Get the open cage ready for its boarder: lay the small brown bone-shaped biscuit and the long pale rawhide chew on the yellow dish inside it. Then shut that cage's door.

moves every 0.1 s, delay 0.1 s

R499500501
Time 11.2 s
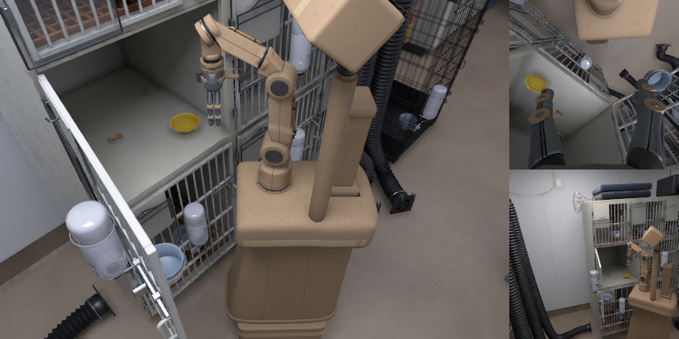C546 R468663468500600500502500400106t500437622i510562623m490562623e512635459

R497502506502501500500t500502501i500498501m500498501
R493506513504503500500t500506503i500495502m500495502
R489511520508505501500t500505500i500496500m500496500
R484514525511507504500t500503499i500497499m500497499
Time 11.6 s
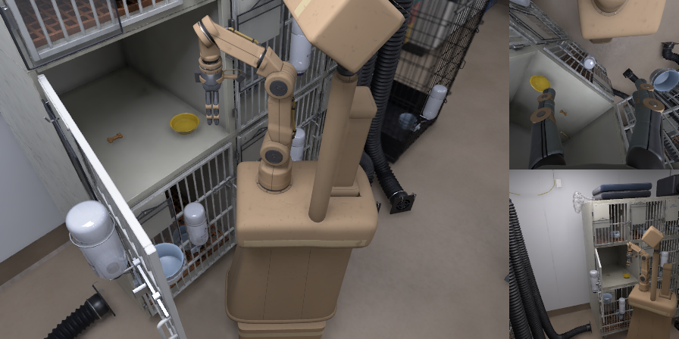C546 R466666473499600507498507400103t500441624i510559625m490559625e512635459

R479515526511508507500i500498499m500498499
R476514524510508509500t500502499i500497499m500497499
R473514521509508511500t500503499i500496499m500496499
R471514517507509514500t500504500i500496500m500496500
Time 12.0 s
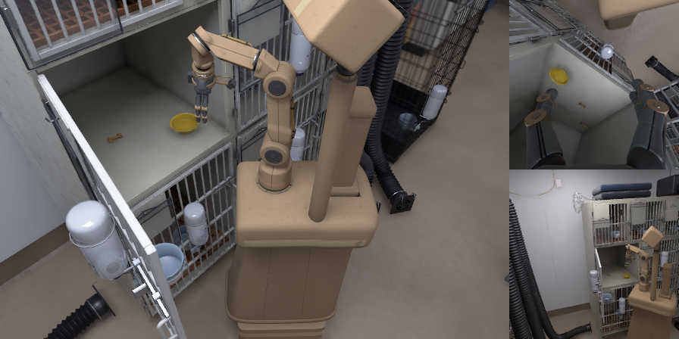C546 R456672483489597522484520403096t500444622i510554623m490554623e511635460

R469512514504509516500t500508500i500496500m500496500
R467511511502509518500t500504500i500494500m500494500
R467511508500509520500t500507500i500490500m500490500
R467509505498510521500t500508500i500495500m500495500
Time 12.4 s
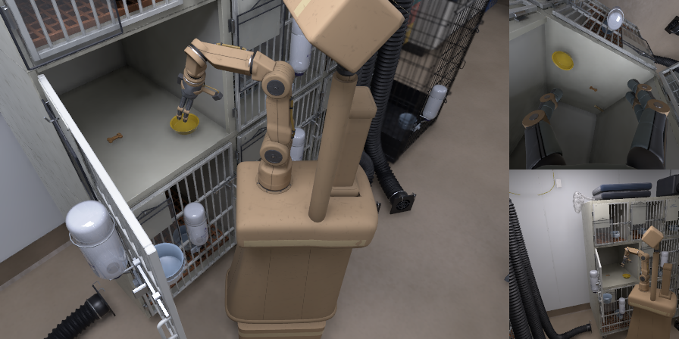C546 R442678488469591528466517408083t500450622i510548623m490548623e510635460

R467507503496510521500t500508500i500495500m500495500
R467506501494510522500t500507500i500495500m500495500
R469504500491511523500t500506500
R471502499489511524500t500506500i500495500m500495500
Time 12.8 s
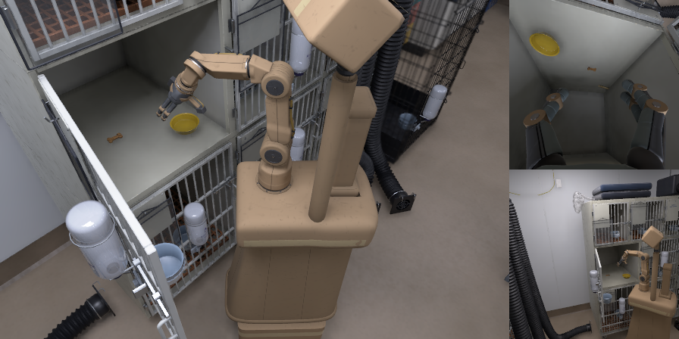C546 R428680488446579528449495414068t500459623i510542623m490542623e510635460

R473500498488511524500t500507500i500491500m500491500
R475498497486511524500t500506500i500495500m500495500
R480497498487509521500t500506500i500495500m500495500
R486496499490506516500i500495500m500495500
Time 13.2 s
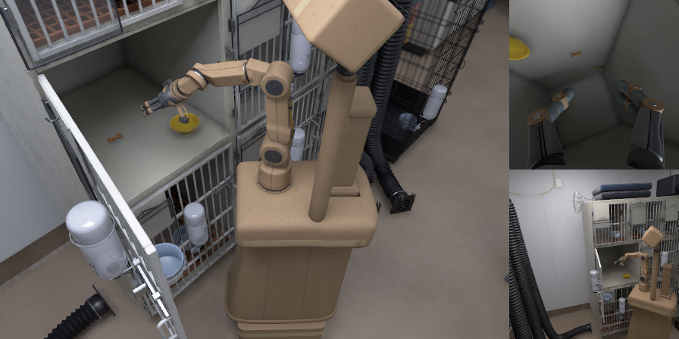C546 R417679487426563525443462427055t500466623i510535623m490535623e510635460

R492497500494504510500i500495500m500495500
R496499500497502505500t500503500i500498500m500498500
Rt500509498i500494499m500494499
Rt500503500i500498500m500498500
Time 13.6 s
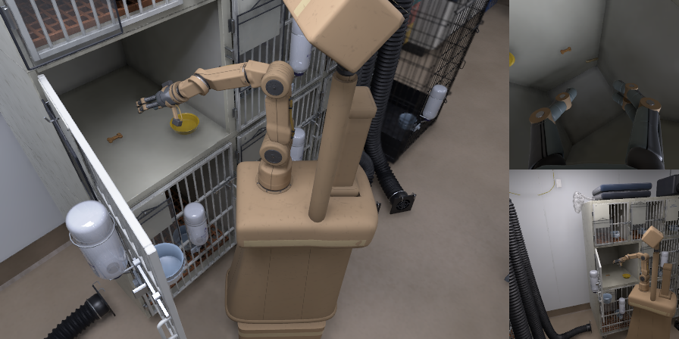C546 R415678486421557524445452432045t500471622i510531623m490531623e510635460

Rt500498500i500499500m500499500
hold
hold
hold
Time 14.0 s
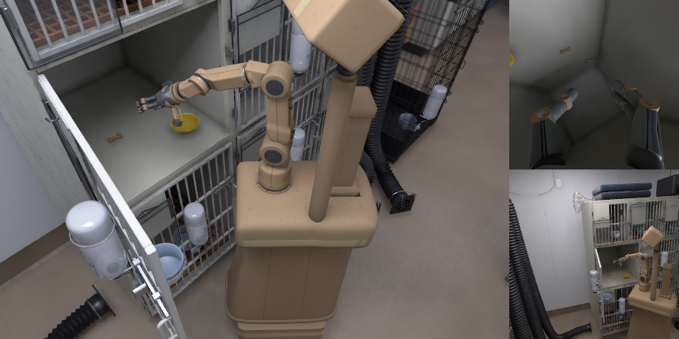C546 R415678486421557524445452432046t500470622i510529623m490529623e510635460

hold
R498501503
hold
hold
hold
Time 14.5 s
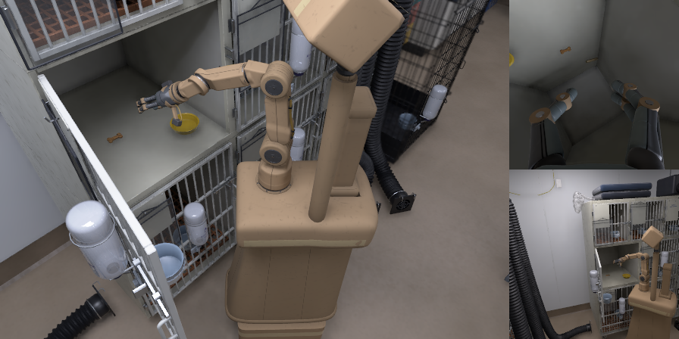C546 R415678487421557524445452432046t500469622i510529623m490529623e509635460

R499500501
R496496501501499503500
R489487502503498509500
R483475503506497516500
R480466501508496521500
R481461498508495523500
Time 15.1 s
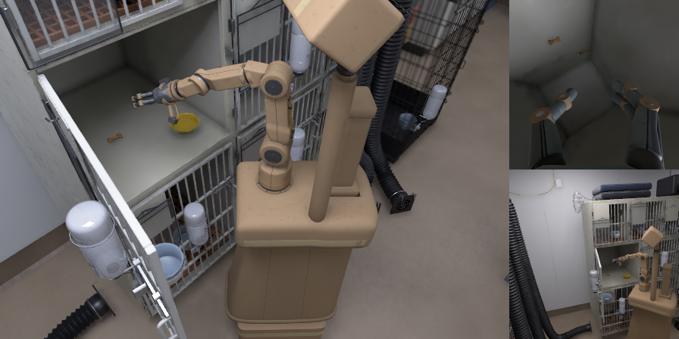C546 R409670487412541524456448427046t500469622i510529623m490529623e509635460

R486463496507495522500
R491472495505495517500
R496484497503497510500
hold
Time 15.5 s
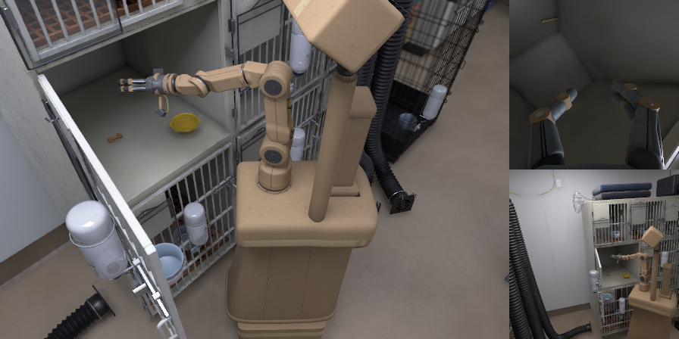C546 R404655485403512520477446419046t500469622i510529623m490529623e509635460

hold
hold
R499493500500499505500
R500484498500498511500
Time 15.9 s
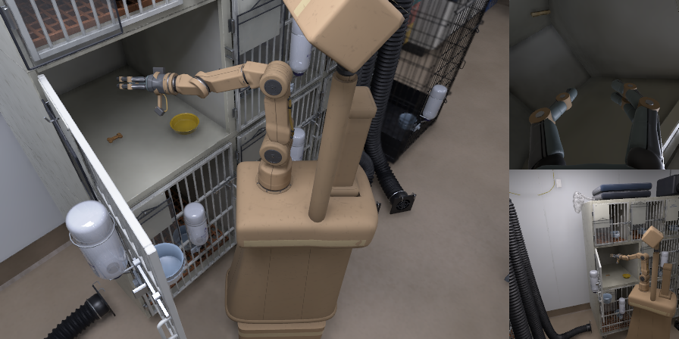C546 R404654485402508520479446419046t500469622i510529623m490529623e509635460

R503476496499496518500
R507470493499495523500
R510467491500494524500
R513468490501494525500
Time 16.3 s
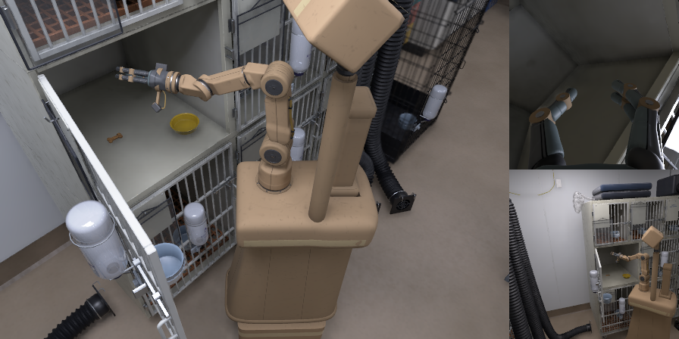C546 R407642482403482514499442419046t500469622i510529623m490529623e510635460

R515470490502493525500
R517472488503492524500
R519476486505491523500
R519481485506491522500
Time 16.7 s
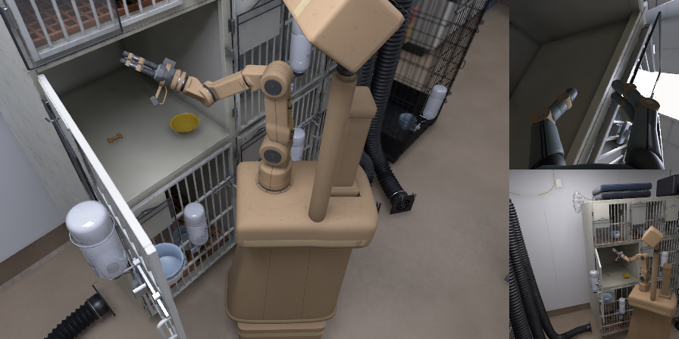C546 R414629476414448503528450418046t500469622i510530623m490530623e508635461

R515487487505493518500
R510493491505495513500
R505497495503497507500
R502499499501499503500
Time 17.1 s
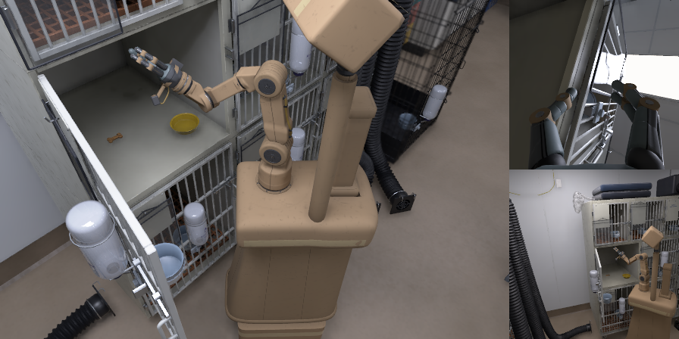C546 R421623470429430490546465419046t500469622i510530623m490530623e504636462

R500499501
hold
hold
hold
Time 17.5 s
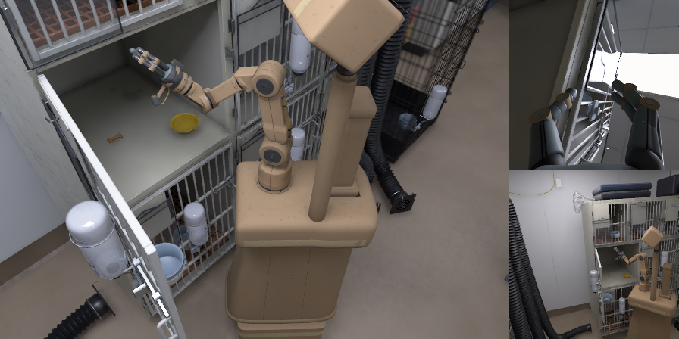C546 R421623470430429490547466419046t500469622i510530623m490530623e504636462

R497498502
R495495502
R493493503
R491491504499500499500
R490490504499501499500
